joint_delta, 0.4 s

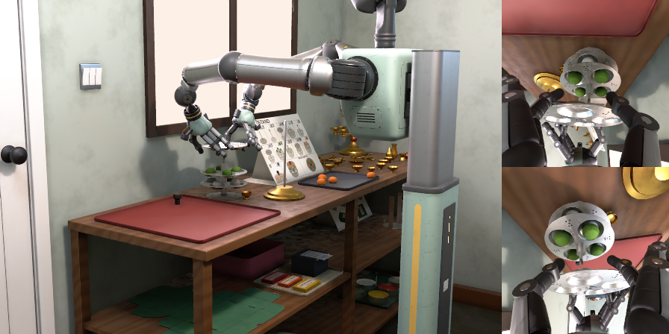R joints 107 20 -128 69 -37 41 -20, 679 -75 190, 1 47 -88, -100 8 3, 66, tips 0 -42 145, 23 96 135, 0 42 147, -23 100 131. L joints 97 15 -109 47 -66 42 -55, 689 82 190, -6 -47 -88, 100 -9 -2, 66, tips 0 42 145, 23 -98 133, 0 -41 146, -23 -97 134. Torso joints 733. Base. Camera -721 1886 532, 55 -82 -17, -83 -56 0

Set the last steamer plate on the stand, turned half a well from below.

R491472469418504563456497t500501500i500504496m500498500r500499501 L494449484431512522515498t500499500i500497497m500500500r500496496 B500500500
